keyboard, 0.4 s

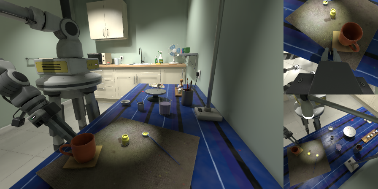R -243 263 378, 59 81 3, 5 0 -100, 15. Camera 302, -1 28 96, 100 2 0

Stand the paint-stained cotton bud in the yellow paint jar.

> f17
